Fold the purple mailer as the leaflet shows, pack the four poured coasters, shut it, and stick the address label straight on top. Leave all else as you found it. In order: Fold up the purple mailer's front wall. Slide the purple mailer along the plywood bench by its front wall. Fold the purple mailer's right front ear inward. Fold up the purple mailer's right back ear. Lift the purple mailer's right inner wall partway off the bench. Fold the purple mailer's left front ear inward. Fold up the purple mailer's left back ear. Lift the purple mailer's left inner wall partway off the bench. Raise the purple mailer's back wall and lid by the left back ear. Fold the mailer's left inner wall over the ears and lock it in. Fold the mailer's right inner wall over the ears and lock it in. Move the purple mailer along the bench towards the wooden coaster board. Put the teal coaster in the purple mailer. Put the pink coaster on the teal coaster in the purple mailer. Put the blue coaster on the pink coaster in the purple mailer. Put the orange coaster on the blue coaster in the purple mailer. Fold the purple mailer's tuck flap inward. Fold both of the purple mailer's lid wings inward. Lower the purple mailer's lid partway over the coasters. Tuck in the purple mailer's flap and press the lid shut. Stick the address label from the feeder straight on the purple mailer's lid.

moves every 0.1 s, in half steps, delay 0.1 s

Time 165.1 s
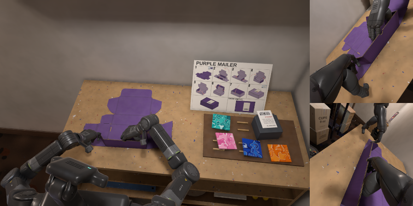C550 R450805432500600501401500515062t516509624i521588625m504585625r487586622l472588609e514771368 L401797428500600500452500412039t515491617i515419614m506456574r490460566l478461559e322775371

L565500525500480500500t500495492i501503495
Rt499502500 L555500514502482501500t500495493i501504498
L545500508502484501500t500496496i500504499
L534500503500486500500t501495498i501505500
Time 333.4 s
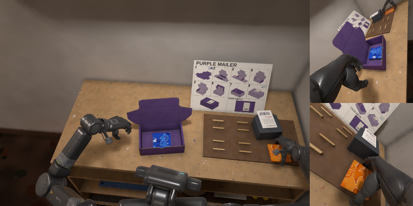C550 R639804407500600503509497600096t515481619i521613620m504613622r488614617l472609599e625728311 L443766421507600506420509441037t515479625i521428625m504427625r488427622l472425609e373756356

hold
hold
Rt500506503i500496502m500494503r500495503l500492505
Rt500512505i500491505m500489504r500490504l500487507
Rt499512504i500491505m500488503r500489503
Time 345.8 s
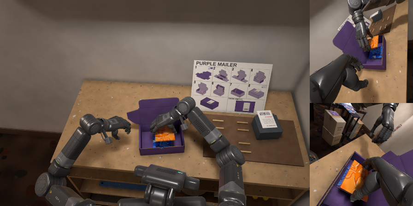C550 R492780430498600499400498497093t515489623i521597625m504598625r488595621l473592608e563759379 L442766421507600506420509441037t515479625i521428625m504427625r488427622l472425609e372756356

hold
R496506500
R483532504t500518504r500498500
R477558506
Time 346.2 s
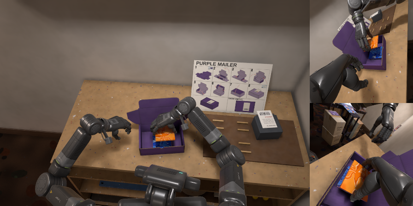C550 R492780430497600500400497497093t515489623i521597625m504598625r488595621l473592608e563759379 L443766421507600506420509441037t515479625i521428625m504427625r488427622l472425609e372756356

R483578504t500520504e488526490
R494576501
R501552498
R501526498502500501500t500518504
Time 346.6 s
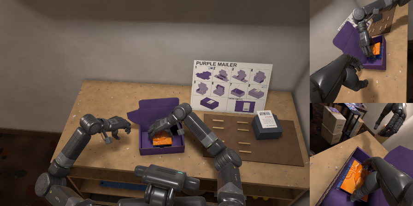C550 R489794432498600499400498497093t515489623i521597625m504598625r488595621l473592608e561764377 L442766421507600506420509441037t515479625i521428625m504427625r488427622l472425609e372756356

R501514498
R502512497
R501506498
hold
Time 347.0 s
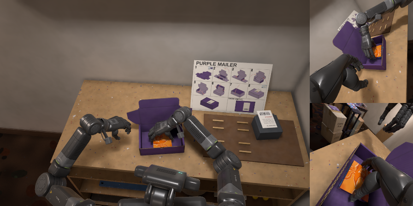C550 R489799432497600500400497497094t515488623i521597625m504598625r488595621l473592608e561766376 L443766421507600506420509441037t515479625i521428625m504427625r488427622l472425609e372756356

hold
Rt500518504i499490501m500494500r500498501
Rt500508502i500496501m500497500r500499500
Rt500499500i500501500m500501500r500501500
Rl500501500
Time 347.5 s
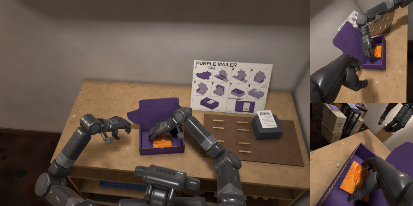C550 R489799432497600500400497497095t516488623i521597625m504598625r488595621l473592608e560766376 L443766421507600506420509441037t515479625i521428625m504427625r488427622l472425609e373756356

Rt500499500i500502500m500502500r500502500l500502499
Rt500499499i500502500m500502500r500502500l500503499
Rt500497498i500503500m500504500r500504500l500505498
Rt500493495i500511496m500512497r500511499l500509496
Rt500493496i500512495m500512496r500516497l500514492
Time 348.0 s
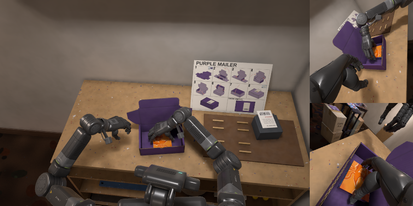C550 R489799432497600500400497497096t516484621i522602625m504602625r488600621l473596607e560767376 L443766421507600506420509441037t515479625i521428625m504427625r488427622l472425609e373756356

Rt499497498r500512497
Rt500500501r500505498
Rm500501500
Rt500501501l499504497
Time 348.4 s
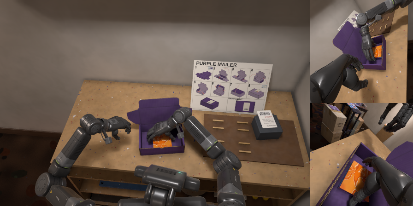C550 R489799432497600500400497497096t515480619i522613620m504613621r488614618l473606601e560766376 L443766421507600506420509441037t515479625i521428625m504427625r488427622l472425609e372756356

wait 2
Rl499503498
hold
Rl499504497
hold
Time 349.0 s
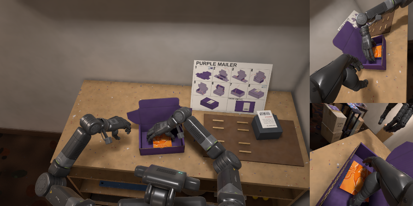C550 R489799432497600500400497497096t515480619i522613620m504613622r488614617l472608600e560766376 L443766421507600506420509441037t515479625i521428625m504427625r488427622l472425609e372756356

hold
Rl499503498
R502488497
R502472497
R507440497
R510412495
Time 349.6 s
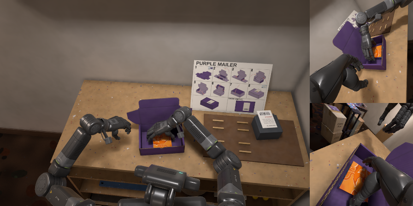C550 R489797432497600500400497497096t515480619i522613620m504613622r488614617l472611597e561766376 L443766421507600506420509441037t515479625i521428625m504427625r488427622l472425609e372756356

R531406489l500499500
R557418482501504503500t500501500
R580440483502514508500
R585464486504524517500l500501500
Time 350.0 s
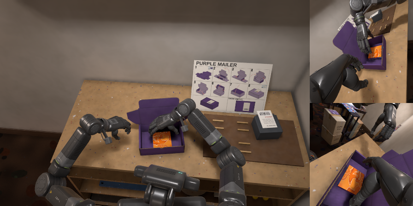C550 R494780430497600501400497498096t515480619i522613620m504613622r488614617l472610598e566760378 L442766421507600506420509441037t515479625i521428625m504427625r488427622l472425609e372756356

R586478492505530522500
R585480493505530525500
R585480493505530525500 L510478507499490502500
R584480492505532522500 L525448516496476502500
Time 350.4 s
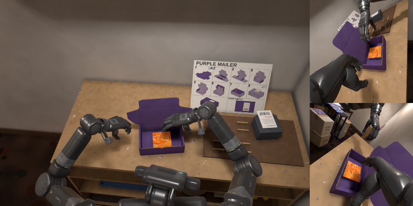C550 R511775428484598506403483516096t515481619i522613620m504613622r488614617l471611597e582765368 L443766421507600506420509441037t515479625i521428625m504427625r488427622l472425609e372756356

R584480492505532522500e568510432 L537428524495466504500
R584480492505532522500 L540424526495462504500
R580482494504530524500 L540422526497460505500
R570484498502530523500 L537422524497462505500
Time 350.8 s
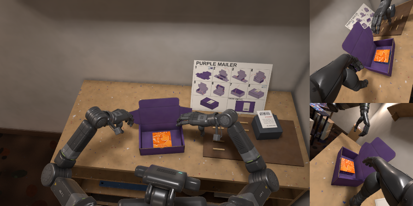C550 R527770427470594515413467536096t515481619i522613620m504613622r488614617l471611598e596768353 L449754426504600503433505426037t515479625i521428625m504427625r488427622l472425609e379750366

R551488506496530521500 L536422526495462504500
R525492516487530520500 L536424526496464502500
R509496523483528520500 L549438539496466502500
R504496524483528520500 L563458553496470502500
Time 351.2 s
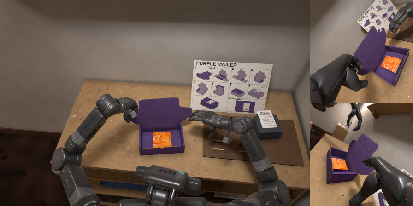C550 R538768428460589520428456554096t515481619i522613620m504613622r488614617l471611598e602770344 L456739431501600501455501411037t515479625i521428625m504427625r488427622l472425609e391739378

R505498522483528520500 L576472563496474502500
R505496522483528520500 L579474565496476502500
R505496522481530521500 L581474567497476501500e602444530
R506496520483530522500 L579476565497476501500e595430519
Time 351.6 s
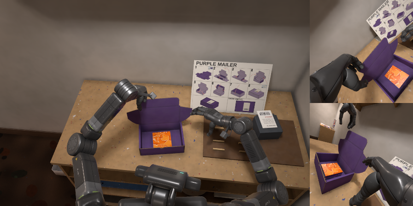C550 R539768434451585517447455572096t515481619i522613620m504613622r488614617l472611598e601771344 L471732443499600497474497404037t515479625i521428625m504427625r488427622l472425609e410729387

R505496522484528521500 L555482547500482500500e572446511
R503496521483528520500 L524490522e536476504
R503496521483528520500 Le504498500
R501496520483528520500
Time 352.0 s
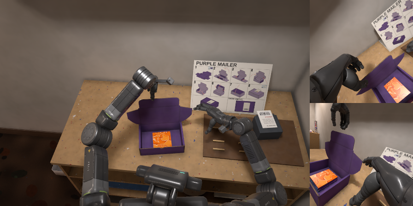C550 R540767439441579518473460587096t515481619i522613620m504613622r488614617l472611598e600773343 L483729453499600495486495401037t515479625i521428625m504427625r488427622l472425609e424718389

R505496522483528520500
R505498522483528520500
R505498522483530520500
R503498521483530520500
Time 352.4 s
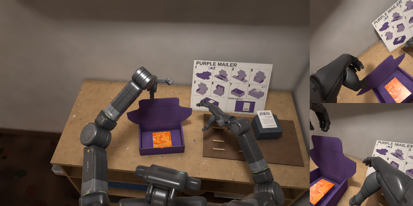C550 R541767443435573520493467594096t515481619i522613620m504613622r488614617l472611598e598774344 L482729453500600495486495401037t515479625i521428625m504427625r488427622l472425609e424718389

R503496521483530520500
R503496521483528520500
R504496519481528521500
R504496519481528521500
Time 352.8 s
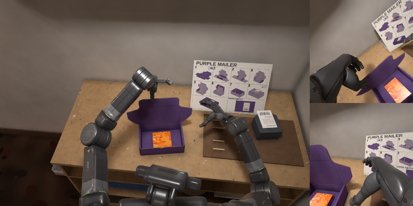C550 R542767448429566526517480597096t515481619i522613620m504613622r488614617l472611598e595776346 L482729453500600496486496401037t515479625i521428625m504427625r488427622l472425609e424719389

R503496521483528520500
R503496521483528520500
R501496513489522514500
R500496504
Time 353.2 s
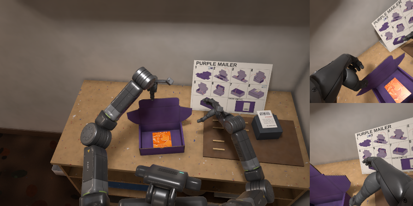C550 R543766454425558533539498592096t515481619i522613620m504613622r488614617l472611598e590779349 L482729453500600495486495401037t515479625i521428625m504427625r488427622l472425609e424719389

R498498499
hold
hold
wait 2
R495498497
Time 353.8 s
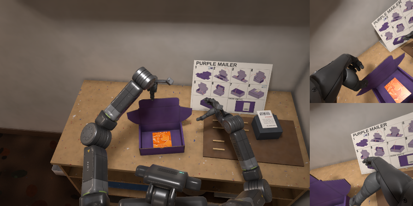C550 R543766454426557534542499591096t515481619i522613620m504613622r488614617l472611598e589779349 L482729453500600495486495401037t515479625i521428625m504427625r488427622l472425609e424719389

L497496498
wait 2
L497498498
hold
Rt500504502i499496502m500496502r500497502l500492506 L497506498
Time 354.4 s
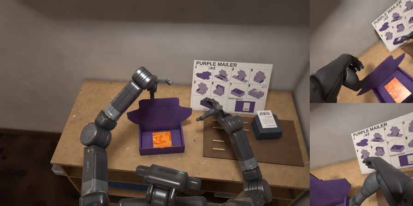C550 R543766454426557534542499591096t515481619i522613620m504613622r488614617l472611598e589779349 L482729453500600495486495401037t515479625i521428625m504427625r488427622l472425609e424718389

R498496496497500501500t500509505i499491505m500490504r500491504l501488508 L497528498
R495496497t500511505i500489505m500488503r500488504l501488507 L495548497
Rt500511503i500488503m500489502r500489502l501492504 L495554497
R497498498t500513501i500488501m500489500r500490501l500492504 L495542497
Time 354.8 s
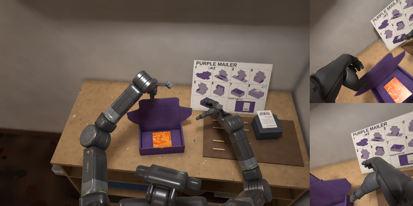C550 R542766454425557534542501591096t515490624i521602626m504602625r488603621l472598606e589779350 L482735453500600496486495401037t515479625i521428625m504427625r488427622l472425609e422722389

Rt500512500i500494499m500488500r500488500l500490503 L498522496
Ri500496498m500488500r500488500l500490502
Rt500503498i500493499m500488500r500489500l500489500
Rt500503498i500489500m500488500r500488500 L498498499
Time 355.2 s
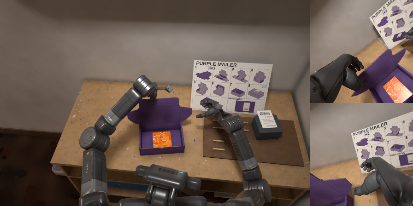C550 R542766454425557534542501591069t516505625i521591625m504587625r488588622l473584611e589779350 L482740452500600496486496401037t515479625i521428625m504427625r488427622l472425609e421726389

Rt500508500i500488500m500488500r500488500l499496498
Rt500512500i500488500m500488500r500488500l499493499
Rt500512500i500488500m500488500r500488500l500488500
Rt500511500i500488500m500488500r500488500l500487500 Lt500495500i500504500m500504500r500504500l500504500
